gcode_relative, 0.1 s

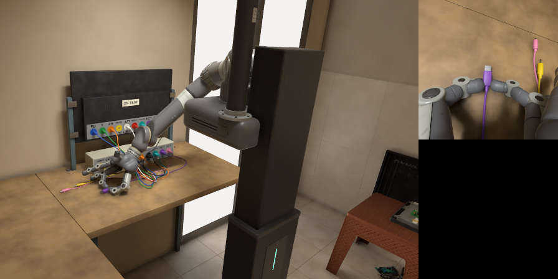R 502 263 9, -8 71 -70, 96 25 14, 9, tips 0 -19 156, 30 121 161, 0 13 159, -30 121 160. Base. Camera -623 775 675, 69 -65 -33, -66 -74 8

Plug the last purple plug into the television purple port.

G91 G1 X0.0 Y0.0 Z0.0 A0.0 B0.0 C0.0 S0.0
M100 (index) 0.0 -2.9 2.2
M100 (ring) 0.0 -2.7 1.9
